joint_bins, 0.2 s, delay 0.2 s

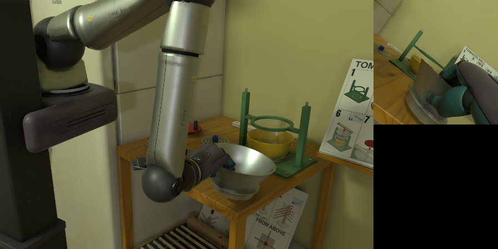R joints 88 71 -13 111 -88 -92 -1, 218 -327 87, 67 -6 -74, 74 -7 67, 0, tips 21 45 123, 22 58 125, 4 49 125, -13 48 121, -26 53 108. Torso joints 875. Base. Camera -482 -649 483, 82 47 -33, 50 -86 1

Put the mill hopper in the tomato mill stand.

118 114 137 141 141 133 125 1 127 128 129 128 128 128 128 128 128 127 129 128 129 127 128 128 128 128 128
